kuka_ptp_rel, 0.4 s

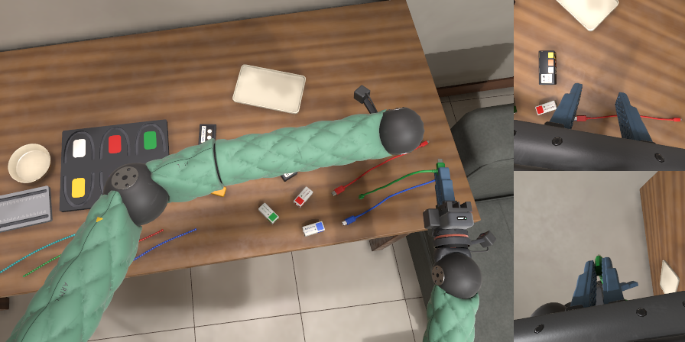R joints 43 15 -34 85 51 -23 -104, 1026 17 269, 77 64 0, 0 0 -100, 9. L joints 76 25 -71 69 -134 103 95, 1014 226 214, 19 42 -89, 86 -51 -5, 45. Torso joints 704. Camera 558 119 1107, 25 22 -94, 65 -76 -1

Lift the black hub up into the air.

R: PTP_REL {A1 0.01, A2 0.01, A3 -0.03, A4 -0.06, A5 0.06, A6 0.05, A7 -0.05}
R: GRIP(0.0)
L: PTP_REL {A1 -0.24, A2 5.50, A3 -11.79, A4 8.81, A5 -2.24, A6 -0.72, A7 14.82}
L: GRIP(59.0)
